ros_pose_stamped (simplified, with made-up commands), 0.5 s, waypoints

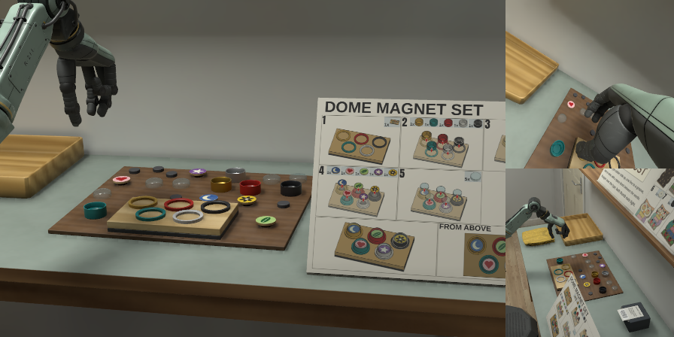R 505 -21 220, 0 1 -100, 100 -9 0, 51, tips 20 21 149, 31 91 150, 8 91 150, -13 48 80. Base. Camera -882 -771 622, 90 28 -32, 28 -96 -3
pose: {position: {x: 0.5054, y: -0.0211, z: 0.2199}, orientation: {x: -0.738, y: -0.675, z: -0.002, w: 0.002}}
gripper: {position: 0.0511}
thumb: {thumb_x: 0.0197, thumb_y: 0.0211, thumb_z: 0.1486}
index: {index_x: 0.0309, index_y: 0.0912, index_z: 0.1503}
middle: {middle_x: 0.0080, middle_y: 0.0914, middle_z: 0.1496}
ring: {ring_x: -0.0131, ring_y: 0.0484, ring_z: 0.0797}
base: {forward: 0.0000, left: 0.0000, turn_left: 0.000}

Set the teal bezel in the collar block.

pose: {position: {x: 0.5066, y: -0.0177, z: 0.0643}, orientation: {x: -0.738, y: -0.675, z: -0.002, w: 0.002}}
gripper: {position: 0.0518}
thumb: {thumb_x: 0.0197, thumb_y: 0.0210, thumb_z: 0.1486}
index: {index_x: 0.0309, index_y: 0.0904, index_z: 0.1495}
middle: {middle_x: 0.0080, middle_y: 0.0913, middle_z: 0.1495}
ring: {ring_x: -0.0130, ring_y: 0.0484, ring_z: 0.0797}
base: {forward: -0.0001, left: 0.0000, turn_left: 0.000}
